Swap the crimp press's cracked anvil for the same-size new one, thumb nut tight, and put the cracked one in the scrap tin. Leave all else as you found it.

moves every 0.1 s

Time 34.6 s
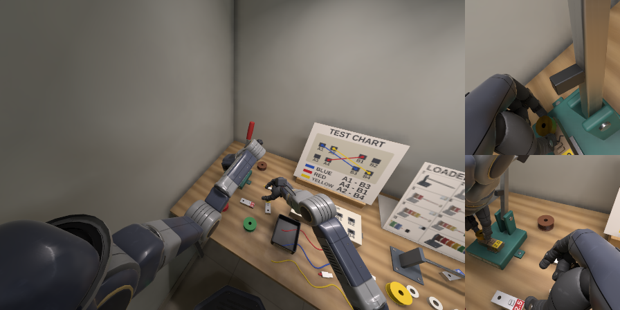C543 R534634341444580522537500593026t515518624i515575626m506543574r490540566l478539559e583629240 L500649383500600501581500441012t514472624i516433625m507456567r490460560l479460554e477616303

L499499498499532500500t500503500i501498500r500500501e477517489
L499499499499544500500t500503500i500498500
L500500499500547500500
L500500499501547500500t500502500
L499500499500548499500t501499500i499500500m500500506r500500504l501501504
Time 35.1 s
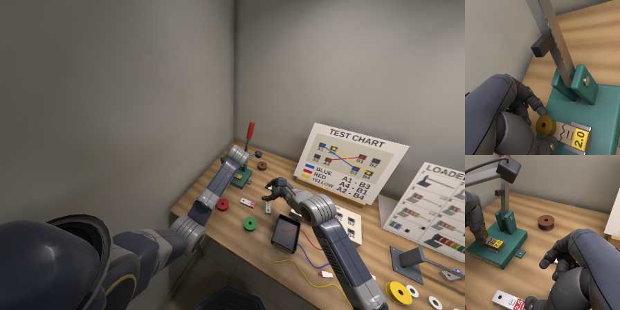C543 R534634341444580522537500593026t515518624i515575626m506543574r490540566l478539559e584629240 L500650383499600500517500402017t514475624i516431625m506456568r490460561l478460555e464625295

L499499499500548499500t501495500i499504500r500500505l501501505
L499499500501547499500r500500505
L499499500501534499500i499505500l500500502
L499499500500515499500t500497499i500504499
L500499500500491500500t500490497i502510497m500500497r500500498l500500498
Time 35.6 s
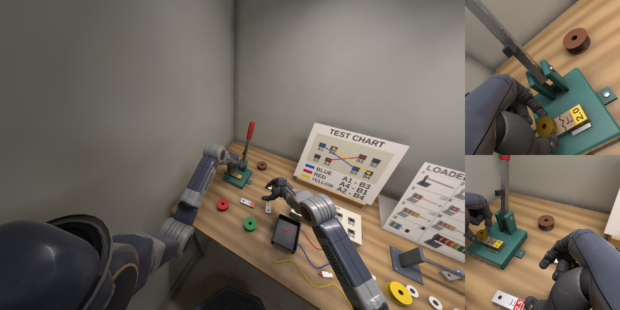C543 R535634341444580522537500593026t515518624i515575626m506543574r490540566l478539559e584629240 L500650383500600500452500412013t516473625i515433626m507456574r490460566l479461560e456626295

L500500499500468500500t500483495i503516495r500500497
L500499499500456500500t500482495i502516495m500500497l501500497
L500499499500453500500t502482495i502516495m500500497r500500497l501499497
L499499499500452500500i502517495m500500497r500500497
L499499499500452500500m500500497l501499498e523485518
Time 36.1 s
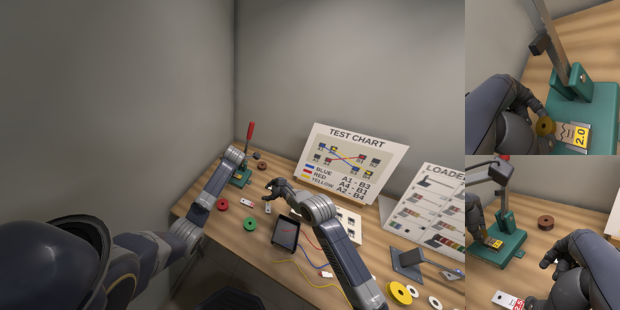C543 R534634341444580522537500593026t515518624i515575626m506543574r490540566l478539559e584629240 L500650383500600500526500403011t514471624i516434625m507456570r490460562l479460556e465625295

L500499499500452500500t504483495m500500497r500500497l500500498
L500499499500453501500i502516495
L500499498500465501500t502492498i501508498m500500499r500500499
L500499498500485500500t499500500i500499500m500500502r500500502l500500501
L499499499500511499500t499502500i500499500m500500502r500500502
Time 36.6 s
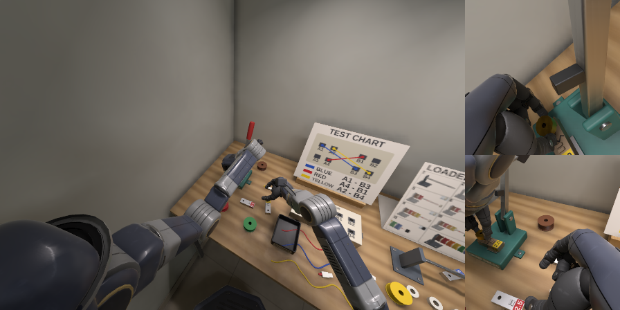C543 R534634341444580522538500593026t515518624i515575626m506543574r490540566l478539559e583629240 L500649383500600500581500441011t514471624i516433625m507456567r490460560l479460554e477615304

L499499499500537500500t499503500i500498500
L499499498500551500500t500503500i500498500
L499499499500555500500
L500500500500555500500t500502500
L500500500500555499500t500502500m500500501r500500501l501500501
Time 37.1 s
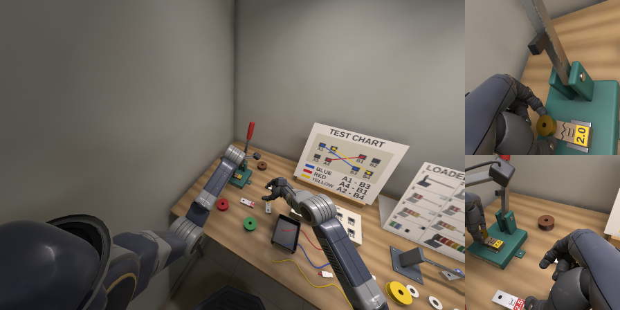C543 R534634341444580523537500593026t515518624i515575626m506543574r490540566l478539559e584629240 L500650383499600499505499400017t514475624i516430626m507456569r490460561l479460555e463626295

L500499499500555499500t501502500m500500503r500500502l500500502
L499498499501555499500t501499500i499501500m499500506r500500504l500501505
L499498500501555499500t501495500i499505500r500500504
L499499500500555498500m500500503
L500498500500540498500i500505500
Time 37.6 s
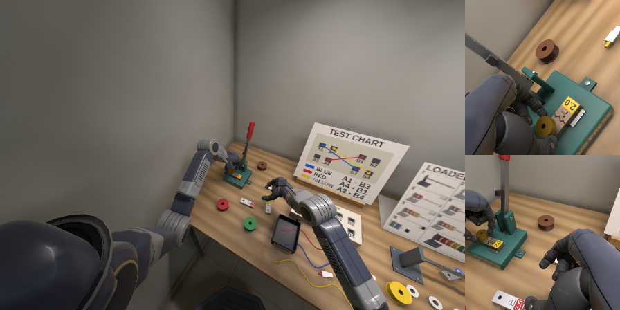C543 R535634341444580523537500593026t515518624i515575626m506543574r490540566l478539559e584629240 L500650382499600500416499445014t515473624i515433626m506456574r490460566l479461560e454622302

L500498500500518499500i500504499
L500498499t501489497i502510497m500500497r500500498l500499498
L500497499t501482495i502516495r500500497l501500497
L500497499500485499500t501482494i502517494m500500497l501499497
L500497499500463500500t501481494i503518494m500500497r500500497l501499497
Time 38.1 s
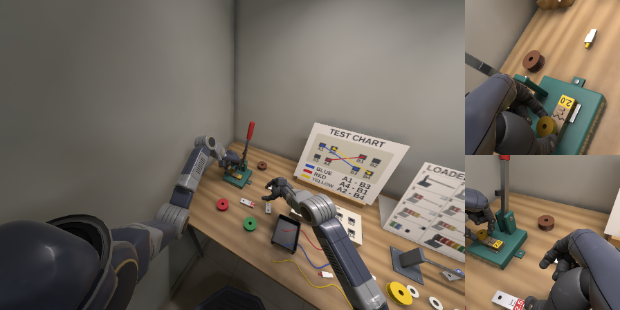C543 R534634341444580522537500593026t515518624i515575626m506543574r490540566l478539559e584629240 L500650382500600500413500451011t515472624i515436625m507456572r490460563l479461557e453621303

L500497499500450500500m500500497r500500497
L500497499501446500500i503518494m500500497l500500498
L500497499501445500500t503482495m500500497r500500497l500500498
L501499499500445500500
L500499500500445501500m500500497r500499497l500499498e522492509
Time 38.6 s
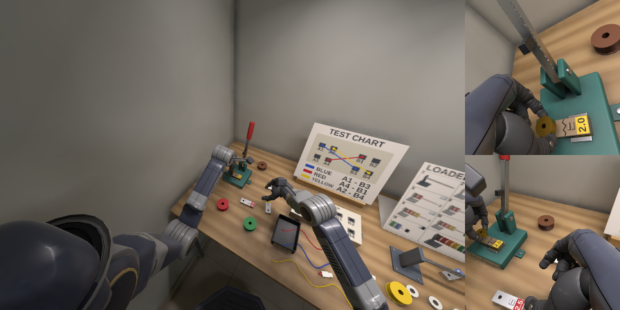C543 R534634341444580522537500593026t515518624i515575626m506543574r490540566l478539559e584629240 L500649383501600500494500400011t515472624i515435625m507456567r491460559l479460554e461627294

L500499499500445501500
L500499499500444501500m500500497l500499498
L500499499499445501500r499499498
L500499498499459501500
L500499498500482501500m500499499l500499499
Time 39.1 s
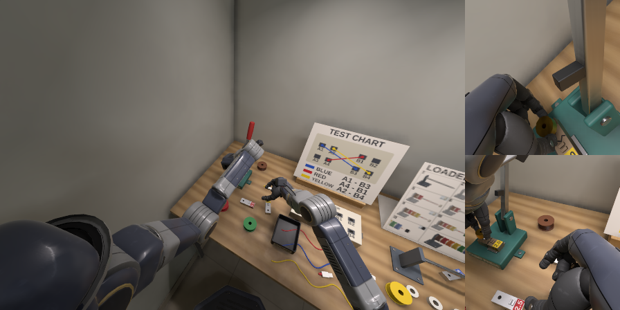C543 R534634341444580522538500593026t515518624i515575626m506543574r490540566l478539559e583629240 L500649383501600500579500438011t515472624i515435625m507456564r490459557l478459552e476616303

hold
Lm500499499r500498499
L500499498499500500500
hold
L500500499
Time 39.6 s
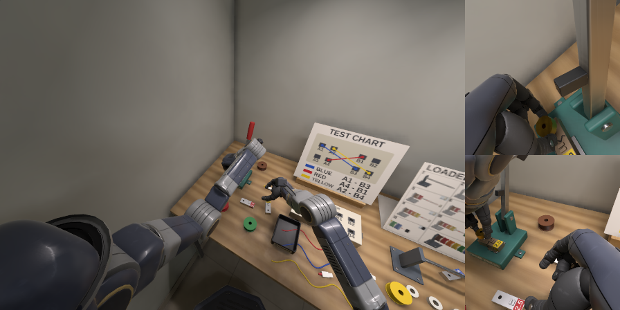C543 R534634341444580522537500593026t515518624i515575626m506543574r490540566l478539559e584629240 L500649383500600500581500441011t515472624i515435625m507455563r490457556l478458551e477615304

L500500499500501500500
L500499499500503500500
L500498499500507500500
L500497499500510500500t502483495i503517495
L499494499500514500500
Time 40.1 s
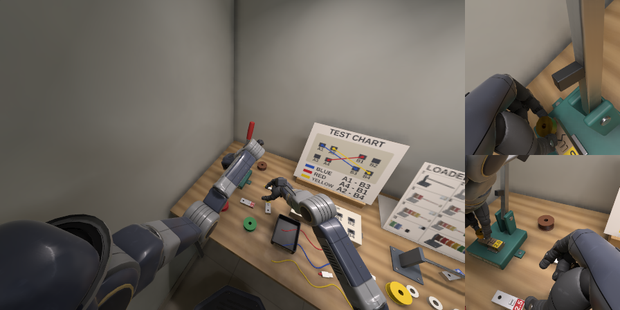C543 R534634341444580522537500593026t515518624i515575626m506543574r490540566l478539559e584629240 L500648383500600500575500434011t515472624i515435625m507455563r490457556l478458551e475617303

L498491499501517499500
L493488496502518498500
R498500501i500499500 L488486493504519497500
R492502509t500505500i500494499m500500499r500500499 L482489491505523496500
R485504519500502499500t500500501i500499500m500501500r499500500 L478493490506526496500
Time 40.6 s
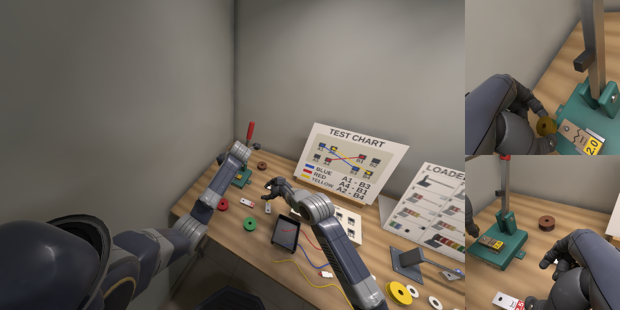C543 R533635343444580522537500593025t515519624i515574625m506543574r490540566l478539559e584628243 L496642381504600504545502411011t515472624i516435625m507455563r490457556l478458551e465625295

R478507528500504499500t500507499i501493499m500500499r500500499l501500499 L477496491506527495500
R473509534500505500500t500499500i500502500m500500501r500500501l501500500e497487539 L477498492506527495500
R471509537500505500500r500500501e492485542 L478500492506527495500
R470509539501506500500r500500501l500500501e485484542 L478500491506527496500
R470510539501506500500t500499500e480483541 L477500491506527496500
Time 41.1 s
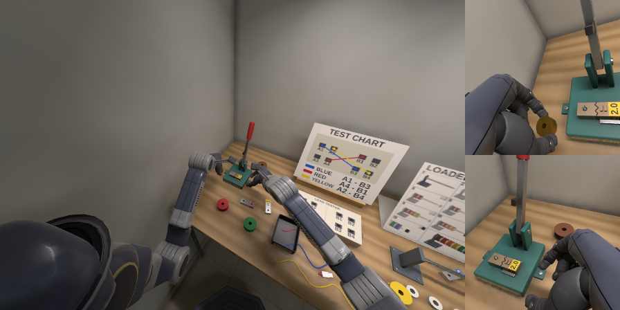C543 R519640362446580527545501589023t515520624i515573625m506543574r490540567l479539559e581621264 L484642376517598510496511401011t515472624i516435625m507455563r490457556l478458551e454633280

R471510538501505500500e476482538 L476500491506526495500
R472512535501504500500r500500499e475483533 L478500492505522496500
R476516530 L482500493504517497500
R482520521 L491500495502510498500
R489522512
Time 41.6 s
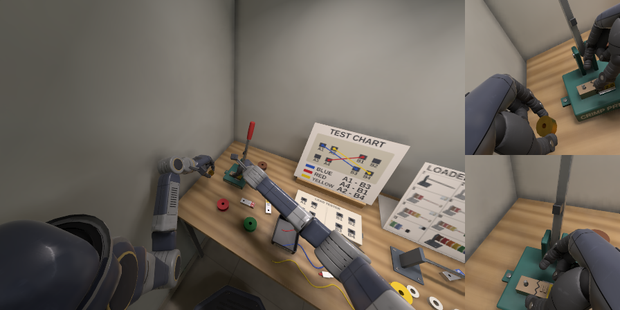C543 R505648380448580529550500587023t515520624i515574625m506543575r490540566l479539560e568613279 L475642373527596511463521410011t515472624i516435625m507455563r490457556l478458551e451634276

R494519505
R498513501
R499507500t500505500i500496500m500500499l500500499
R500504499t500503500i500497500m500501500l500500499
R500501499t500511500i500489500m500501500l501500500
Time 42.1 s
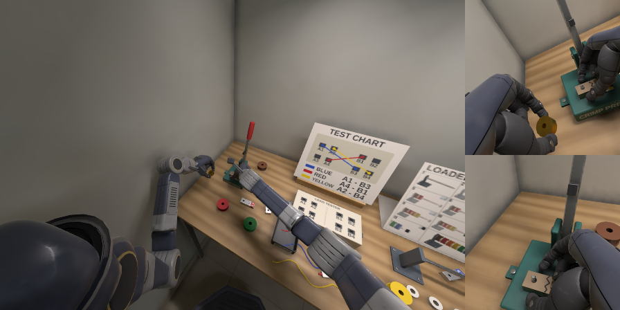C543 R502655382448580530550500587019t515523624i515571625m506543574r490540566l479539559e564613280 L475642373527596510462520410011t515472624i516435625m507455563r490457556l478458551e450634276

Rt500510500i500489500m500500501l500500501
Rt500507500i500492500
Rt500502499i500498499m500500499l500500499
Rt501509497i502492497m500500497r500500497l501500497
Rt501515495i502487495
R501498499t502519494i503484494m500500497r500500497l501500497
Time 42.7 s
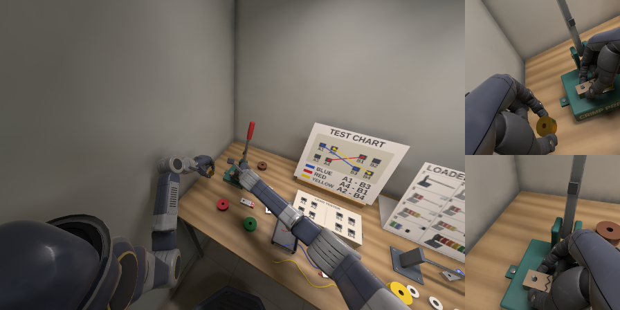C543 R502655382448580530550500587010t515529624i516563625m506544572r490540564l479539557e564613280 L475642373527596510462520410011t515472624i516435625m507455563r490457556l478458551e450634276

R501495499t503526490i504477490m500500497r500500497l501500497
R501490499t503526490i504476490m500500497r500500497
R501483499t503529489i503474489m500500497r500500497l500500498
R502477497t502529488m500500497r500500497l500500498
R507474489m500500497l500500498e513499498
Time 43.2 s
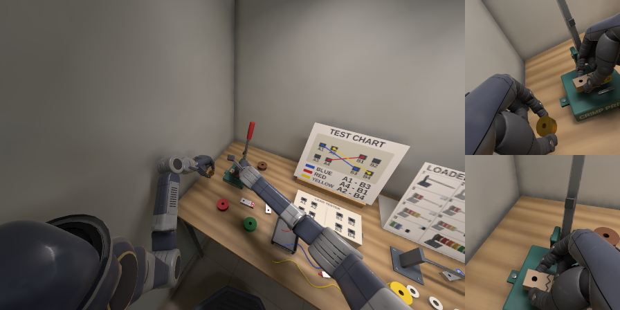C543 R503649381448580530550500587008t514530624i518563625m506544568r491540559l479539554e565612281 L475642373527596510462520410011t515472624i516435625m507455563r490457556l478458551e450634276

R513476478t505528488i503473488m500500497r500501498l500501498
R520482467499498499500
R526490460499495497500t506528489m500500497l500501499
R528497458499491496500m500501498r499501499l500501499e527516467
R528502458499488494500e527513465
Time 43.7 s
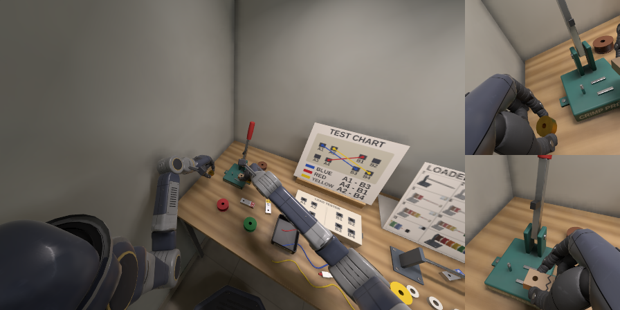C543 R514641364449582526544499590008t516531624i515563625m506544564r490541557l479541552e578619268 L475642373527596510462520410011t515472624i516435625m507455563r490457556l478458551e450634276

R528504459498486493500e524511465
R528504459498485492500t503528489m500500499r500501499l500501499e521509464
R528503458498485491500e520507464
R528503458498484491500e519504465
R527503458498484492500e518502465
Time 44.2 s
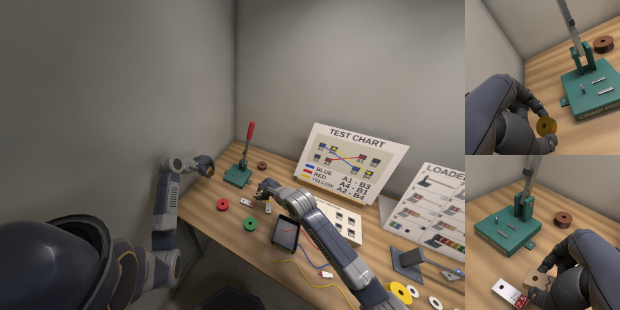C543 R530644342458590511518496598008t516531624i515563625m506545562r490542556l478542551e589624248 L475642373527596510462520410011t515472624i516435625m507455563r490457556l478458551e450634277

R527504458498484492500e517499465
R527504458498485492500e517496466
R527503459497486492500e517493466
R525503462498487493500e515491469
R522503466498489494500e514490471
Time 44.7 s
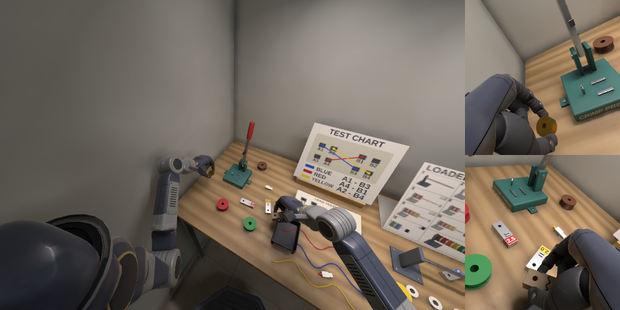C543 R545646320470595500491498600008t516531624i515563625m506545562r490542556l478542551e597623228 L475642373527596510462520410011t515472624i516435625m507455563r490457556l478458551e450634277

R518503471498492496500e512491476
R514502478499494497500e510491481
R507501488
hold
hold
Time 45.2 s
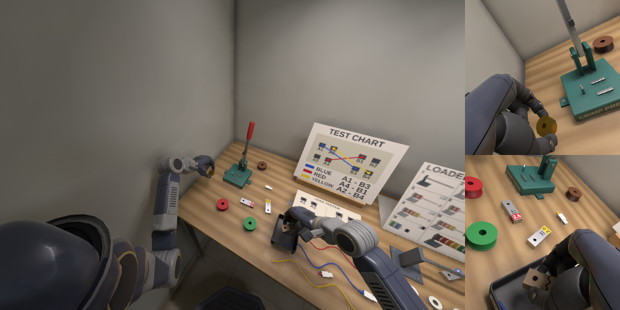C543 R551647311474597496483499599008t516531624i515563625m506545562r490542556l478542551e601620219 L475642373527596510462520410011t515472624i516435625m507455563r490457556l478458551e450634277

R500499499499500500500
Lt503483495
hold
R500502499
R501511501
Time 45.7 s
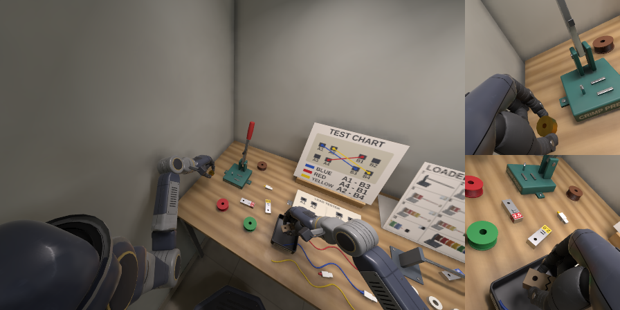C543 R551648311474596495483500599008t516531624i515563625m506545562r490542556l478542551e601619219 L475642373527596510462520410012t516472624i516435625m507455563r490457556l478458551e450634277

R501520503501500499500
R501524502
R500522500
R500516499500500500500
R500512499t501520493i503480493r500501500
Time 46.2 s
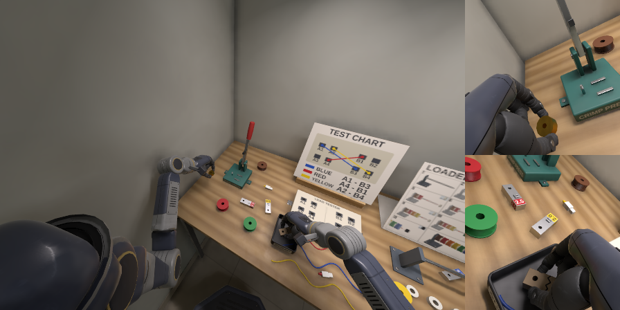C543 R552659312475597495483500598008t516531624i515563625m506545562r490542556l478542551e598621216 L475642373527596510462520410012t516472624i516435625m507455563r490457556l478458551e450634277

R500506499t500506499i501494499
Rt500499500i500501500r500499500
Rt500498500i500502500r500499500
Rt500497500i500503500
Rt500495500i500504500m500500501
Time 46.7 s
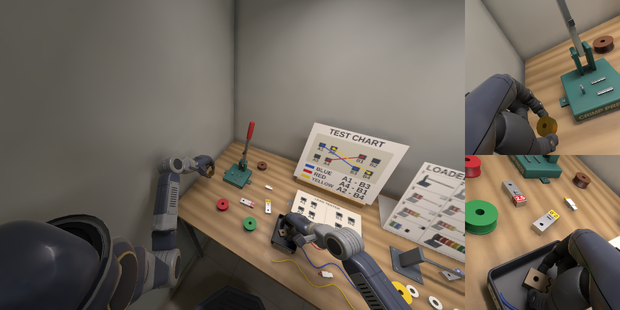C543 R552661312475597496483500598014t515527624i515566625m506545562r490541556l478542551e598621216 L475642373527596510462520410012t516472624i516435625m507455563r490457556l478458551e450634277

Rt500493500i500506500m500499505r500499504l500499501
Rt500495500i500504500m500498507l501498505
Rm500498508r500499507l500498504
R500493499i500501500m500500506l501499506
R500480499m500501505r500500504l500499504
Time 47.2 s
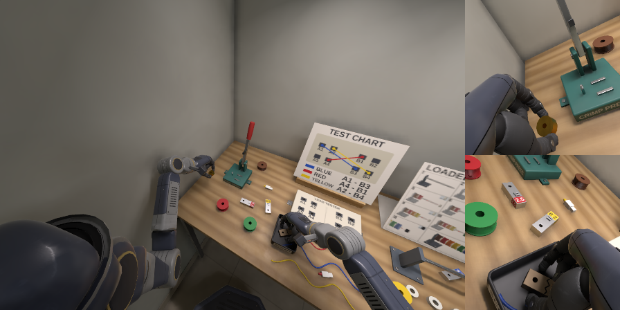C543 R552658312475597496483500598021t515521624i515571625m506543572r490540563l479539556e598621216 L475642373527596510462520410012t516472624i516435625m507455563r490457556l478458551e450634277

R499471503499495501500t500497500i500504500m500500502l501499504
R497469510498485502500m500501502r500500502l500500502
R494474517497476503500
R492483523497472503500
R492491526497471504500
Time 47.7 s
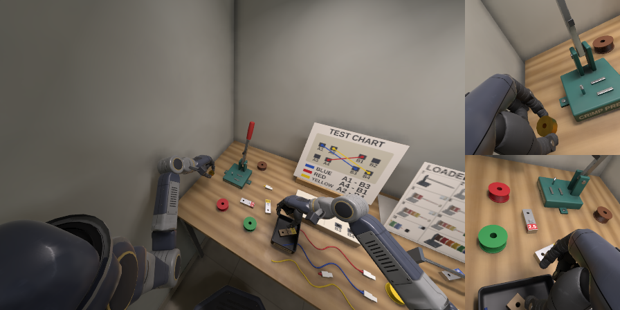C543 R549646320475595481448503585026t515519624i515575625m506544574r490540565l479539559e608613236 L475642373527596510462520410012t516472624i516435625m507455563r490457556l478458551e450634277

R491496526497471504500
R490499525497471504500
R490502524497471504500
R490504525497472504500 L499499499
R491506524497474503500
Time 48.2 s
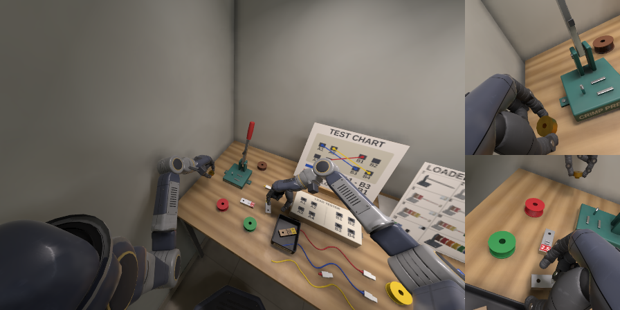C543 R545646334484591463411502545026t515519624i515575625m506544574r490540566l479539559e603602267 L474642373527596510462520410012t516472624i516435625m507455563r490457556l478458551e450634276

R491507523498476503500
R492508521498480502500
R493509519499485501500 Lt501483495i502516495
R495506513500491501500
hold
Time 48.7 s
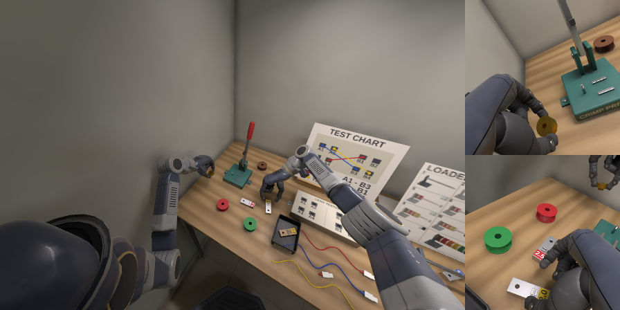C543 R541650343492590457401500517026t515519624i515575625m506544574r490540566l479539559e582592289 L475642373527596510462520410012t516472624i516435625m507455563r490457556l478458551e450634276

hold
R502500498
hold
hold
hold
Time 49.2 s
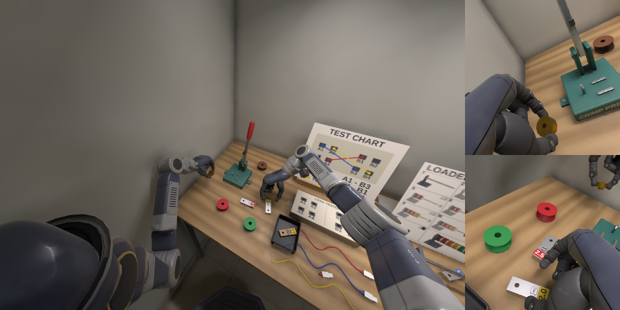C543 R541650343492590457401500517026t515519624i515575625m506544574r490540566l479539559e582591290 L474642373527596510462520410012t516472624i516435625m507455563r490457556l478458551e450634276

R499508492500499500500t500501500
R497516487t501511499i501491499m500500499
R497520487t500502500i500498500m500499500e503509494
R498519489t500513498i501488498m500500499r500500499l500500499
R499515492t499496501i499503501m500500501r500500501l500500501
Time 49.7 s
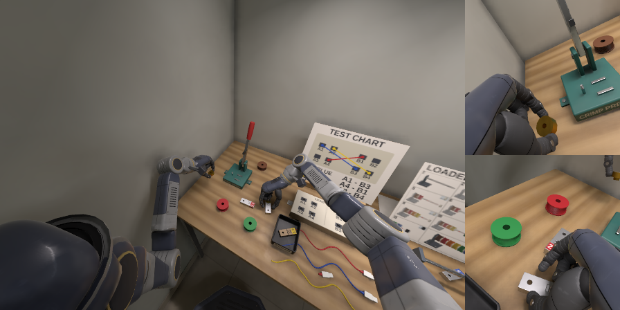C543 R540659338493590457401500516013t515527623i516567624m507544574r490540565l478539559e583596287 L474642373527596510462520410012t516472624i516435625m507455563r490457556l478458551e450634276

R500510495t499497501i499502501
R500505497t499495501i499504501
R500503498t500503500i500496500
Rt501512500i501488500
Rt501511498i501490498m500500499r500500499l501500499
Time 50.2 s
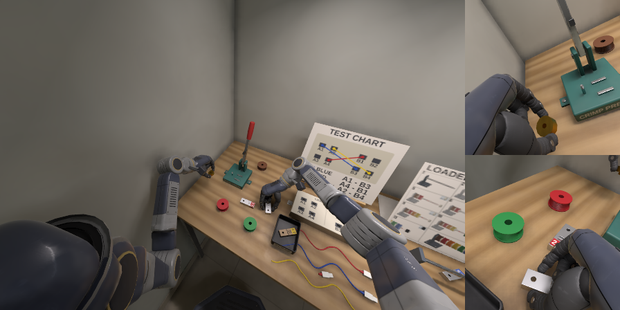C543 R540662338493590457401500516011t515528625i515565626m507544575r490540566l478539560e583597286 L474642373527596510462520410012t516472624i516435625m507455563r490457556l478458551e450634276

Rt501500500i500498500
Rt500510497i501489497
Rt502526491i504474490m500500497r500500497l500500498
Rt504539481i507462480l500500497
Rt505540480i508462479m500500497r500500497
R500498499m500500497r500500497l501500497
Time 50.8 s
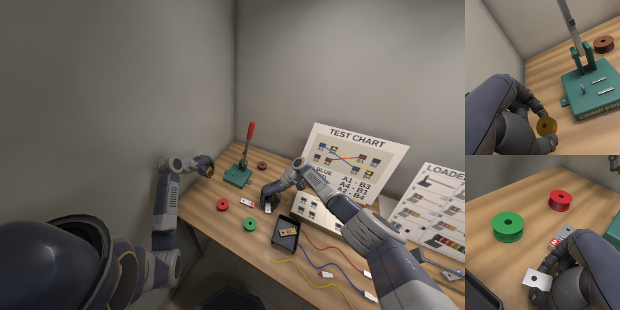C543 R540662338493590457401500516008t515531624i515563625m507544571r490540563l479539557e583597286 L474642373527596510462520410012t516472624i516435625m507455563r490457556l478458551e450634276

R500495499m500500497r500500497
R500484499t505538481m500500497r500500497l501501498
R499474499500501500500m500500497r500500497l500500498
R497468502500510499500
R494467506500519499500m500500497r499501498l500500498
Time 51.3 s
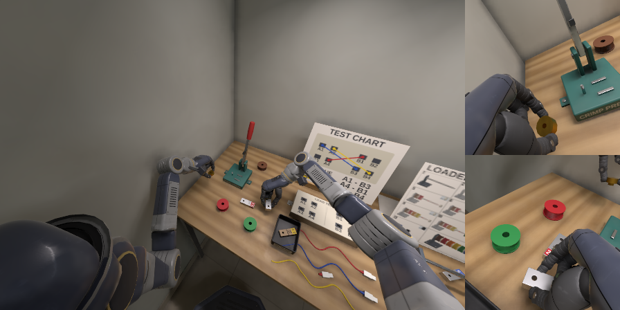C543 R539652338491590457403501523008t515531624i515563625m507544567r491540559l479540553e588596284 L475642373527596510462520410012t516472624i516435625m507455563r490457556l478458551e450634276

R491473511501525500500e521501486
R487481514501527500500m500500497r499501498e516502487 Lt500483495
R486489516500527499500t506538481m500501498r500501499l500501499e510503490
R485494517500527499500
R485497516501528499500
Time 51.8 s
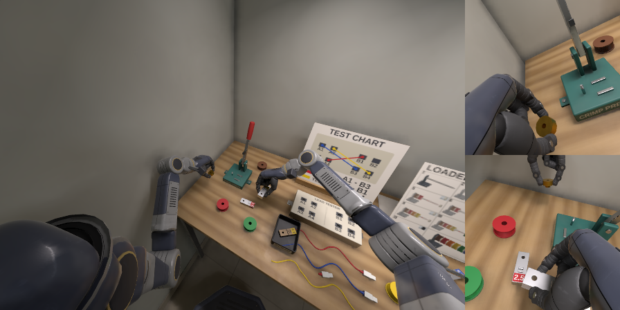C543 R532644347473591467425502566008t515531624i515563625m507545563r490541557l479541552e596598277 L474642373527596510462520410011t514472624i516435625m507455563r490457556l478458551e450634276

R486498515501528499500r500501499l500501499
R487498515501527499500
R486498514501527499500e501497501
R485498514501527499500e499495504
R485498515501528499500e495496508
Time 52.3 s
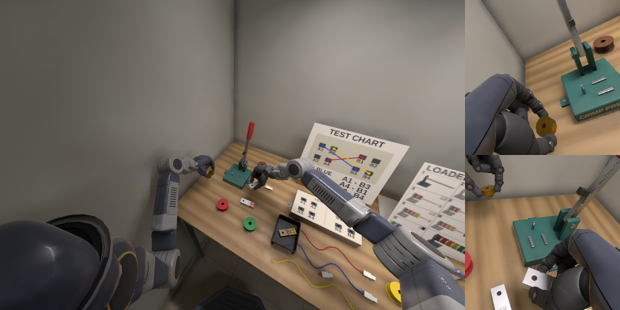C543 R524643357463592485468502595008t515531624i515563625m507545563r490542556l478542551e597598276 L474642373527596510462520410011t514472624i516435625m507455563r490457556l478458551e450634276

R484499515501528499500
R484499515501527499500
R483499516501527499500 Lt503483495
R483500517501528499500
R482501519500528499500e463499521
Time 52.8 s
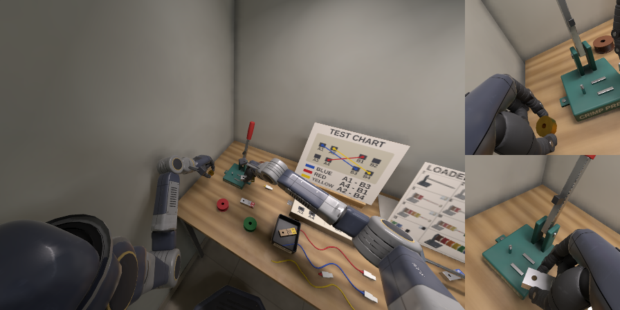C543 R515643367462592507519501598008t515531624i515563625m507545563r490542556l478542551e587599283 L474642373527596510462520410011t515472624i516435625m507455563r490457556l478458551e450634276

R480502521500527499500e457494523
R479503522501521499500e456492521
R479505521501514499500e458491517
R483505518501507499500
R488505513
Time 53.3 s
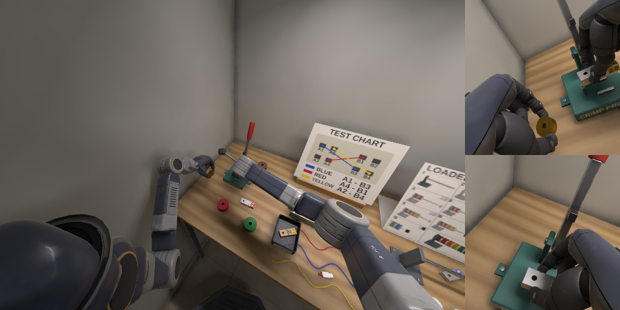C543 R504646379467593519550500587008t515531624i515563625m507545563r490542556l478542551e566596292 L475642373527596510462520410011t515472624i516435625m507455563r490457556l478458551e450634276

R495502506
R500499501
hold
hold
hold
hold
